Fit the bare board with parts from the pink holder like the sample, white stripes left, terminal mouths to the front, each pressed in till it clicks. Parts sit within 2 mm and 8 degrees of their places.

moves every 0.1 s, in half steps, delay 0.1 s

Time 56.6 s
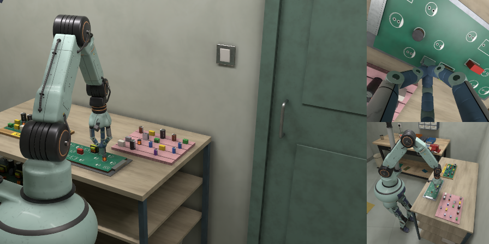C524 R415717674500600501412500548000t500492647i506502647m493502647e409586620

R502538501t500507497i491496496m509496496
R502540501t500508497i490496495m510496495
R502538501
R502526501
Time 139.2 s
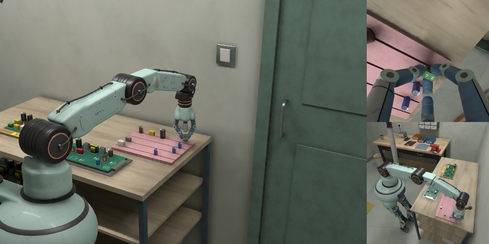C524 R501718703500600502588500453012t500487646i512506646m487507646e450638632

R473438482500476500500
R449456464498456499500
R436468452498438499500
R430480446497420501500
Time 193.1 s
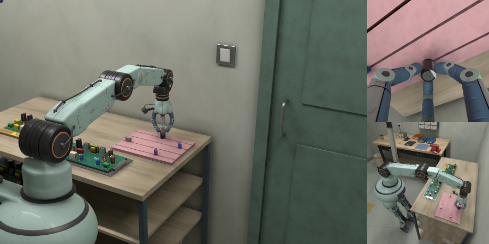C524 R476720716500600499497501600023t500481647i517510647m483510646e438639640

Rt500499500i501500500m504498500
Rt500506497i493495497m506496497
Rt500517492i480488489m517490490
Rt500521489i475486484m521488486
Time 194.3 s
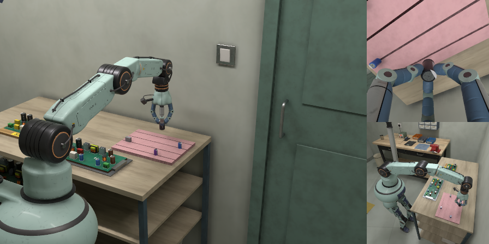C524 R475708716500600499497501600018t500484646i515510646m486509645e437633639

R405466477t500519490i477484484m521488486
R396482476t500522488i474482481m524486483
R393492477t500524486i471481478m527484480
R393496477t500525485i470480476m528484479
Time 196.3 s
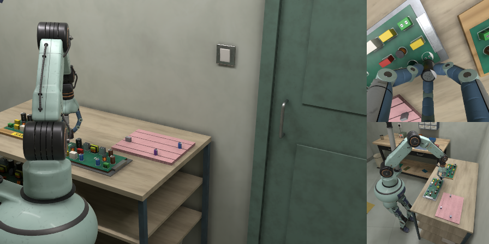C524 R378711694500600499498501600018t500484646i515510646m486508645e390593628

R500500500i471479476m527484480
hold
R500502500
R501510498501498503500
R504520498499494504500
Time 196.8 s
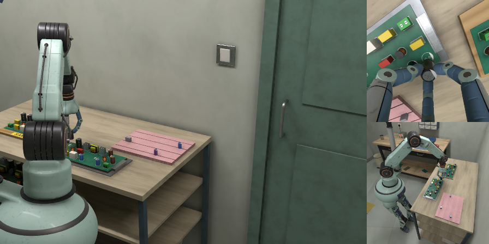C524 R378712694500600499497501600018t500484646i515509646m486508645e391593629

R503524499
R500520500
R500512500
R500508500
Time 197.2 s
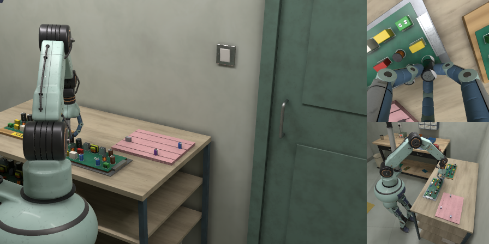C524 R379716694498600499495501600018t500484646i515509646m486508645e391595630

R500506500
R500506500
R500506500
hold
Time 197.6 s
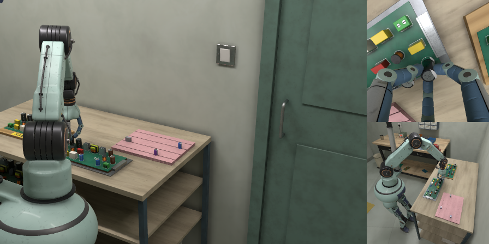C524 R379718694498600499495501600018t500484646i515509646m486508645e391596631

hold
R500506500
R500510500
R500516500
R500520500
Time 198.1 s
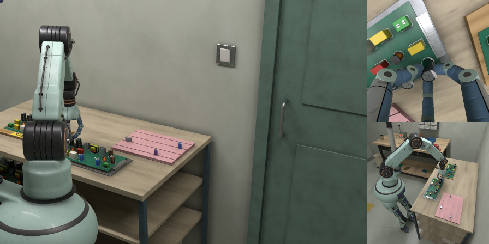C524 R378718694498600499495501600017t500484646i515509646m486508645e391597631

R500526500t501525485i471479477m526485481
R500530500i470482477m528484479
R502526501
R500520500
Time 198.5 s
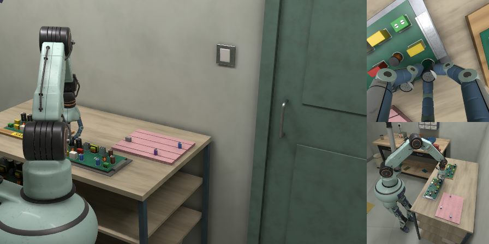C524 R379720694498600499495501600017t500484646i515509645m486508644e391597632

R500512500
R500504500
R500498500
R500494500
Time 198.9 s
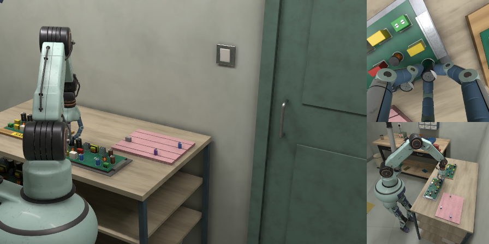C524 R379720694498600499495501600017t500484645i515510645m486508645e391597632

hold
hold
R500502500
R500510500
R500514500
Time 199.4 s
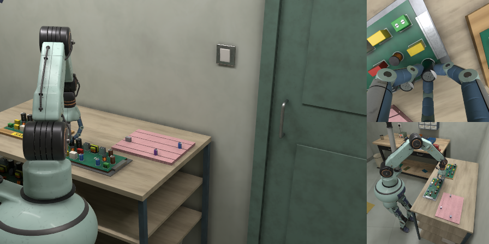C524 R379720694498600499495501600017t500484646i515510645m486508645e391597632

R500518500
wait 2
R500512500
R500506500
R500504500
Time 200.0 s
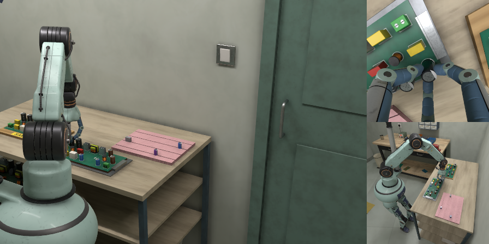C524 R379720694498600499495501600017t500484645i515510645m486508645e391597632

R500502500
R500500500
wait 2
Rt500513494i483490491m515491491
Rt500499500i499500500m501500500
R500502500t500498500i502501500m498501500
Rt500496500i503502500m497502500
hold
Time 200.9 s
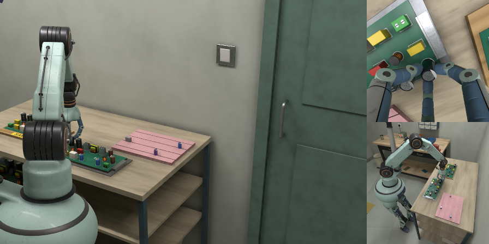C524 R379719694498600499495501600022t500481646i517511646m484509645e391597632

hold
Rt500498500i501500500m499501500
Rt500498500i501500500m498501501
R500492500t500498500i502500500m498501501
R500480500m498501501
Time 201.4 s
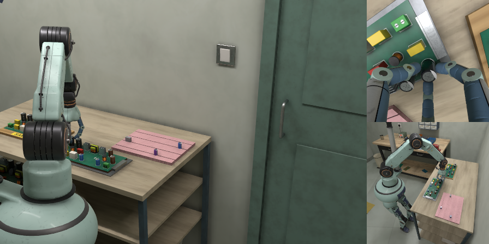C524 R379720694498600499495501600027t500478646i519512646m482511645e391597632

R507466500t500502499i498498499m502499499
R518452498t500510496i487492494m512492494
R545454497500496500500t500501500i498498499m502498499
R577466496500492500500t500509496i488493494m512493494
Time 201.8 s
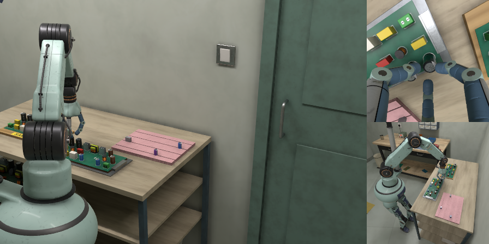C524 R380712694498600499495501600022t500480645i516510645m484509645e392593628

R598480498500490500500t500498503i504502504m496503504
R602490498500488500500t500504499i495497499m505497499
R605496498498486499500t500496503i506504504m493504504
R605498498499486497500
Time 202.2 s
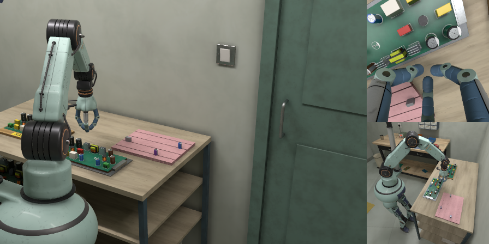C524 R400707694497600499487501599014t500484645i512507644m488507644e402590625

R606500496501486498500
R606500496501486498500
R605500498499486497500
R602500498499486497500
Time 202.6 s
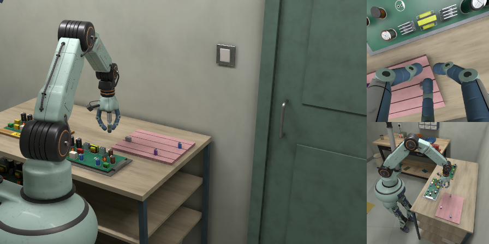C524 R423707693498600499477500597021t500481646i516509646m484509646e412591625

R603500496501486498500
R606500496501486498500
R606500496499486497500
R605502498499486497500
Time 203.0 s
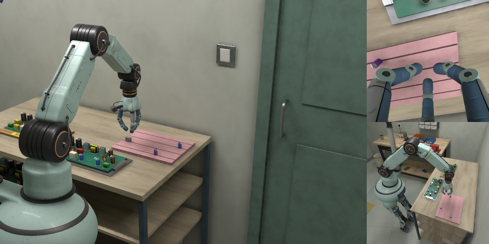C524 R446707692499600499466500594022t500481646i516510646m483510646e422595625

R602500498501486498500
R603500496501486498500
R606502496499486497500
R605506498499486497500
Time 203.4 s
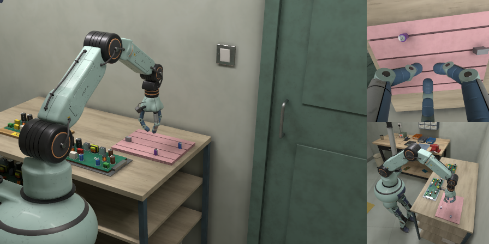C524 R469707692499600499456500590022t500481646i516510646m483510646e433601625

R595510498500488500500
R580514498500492500500
R562518498501496498500
R537520498501498498500
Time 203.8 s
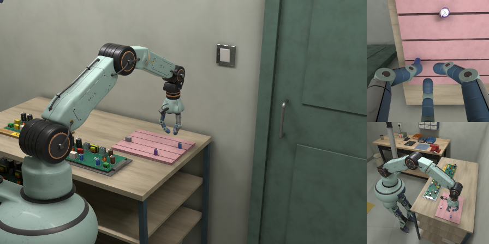C524 R490709691499600499448501585022t500481646i516510646m483510646e444612626

R517516499
hold
hold
hold
